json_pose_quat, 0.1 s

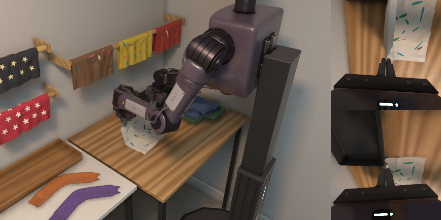R 532 -107 897, 21 13 -97, -98 5 -20, 2. L 542 109 915, 20 -13 -97, -98 5 -21, 3. Base. Camera -330 1049 1822, 47 -70 -54, -82 -57 3
{"right": {"position": [0.532, -0.107, 0.897], "rotation": [0.120, -0.689, 0.715, -0.027], "gripper": 0.002}, "left": {"position": [0.542, 0.109, 0.915], "rotation": [0.030, -0.680, 0.723, -0.117], "gripper": 0.003}, "base": [0.000, 0.000, 0.000]}

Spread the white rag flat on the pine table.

{"right": {"position": [0.525, -0.103, 0.900], "rotation": [0.122, -0.701, 0.702, -0.030], "gripper": 0.000}, "left": {"position": [0.526, 0.112, 0.919], "rotation": [0.031, -0.690, 0.714, -0.117], "gripper": 0.006}}
